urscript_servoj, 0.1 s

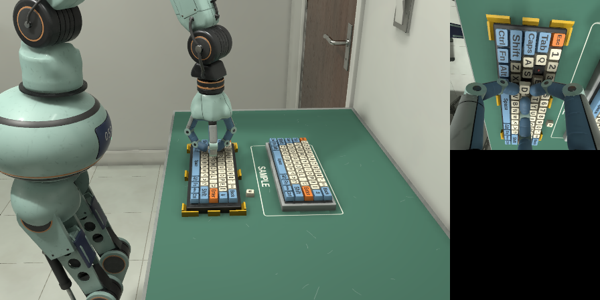R joints 26 32 118 5 25 -4, 382 -191 47, 0 0 -100, 90 -44 0, 17, tips 0 -19 133, 14 9 133, -13 7 131. Torso joints 318. Base. Camera 380 -1203 540, 3 90 -43, 100 -3 0
servoj([0.4562, 0.5653, 2.0673, 0.0842, 0.4437, -0.0751])
rq_move(224)
set_thumb([0.000, -0.019, 0.133])
set_index([0.014, 0.009, 0.133])
set_middle([-0.013, 0.007, 0.131])
set_torso([0.318])
set_base([0.000, 0.000, 0.0000])

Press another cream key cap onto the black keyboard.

servoj([0.4571, 0.5655, 2.0674, 0.0823, 0.4420, -0.0736])
rq_move(229)
set_thumb([0.000, -0.017, 0.132])
set_index([0.013, 0.007, 0.132])
set_base([0.000, 0.000, 0.0001])
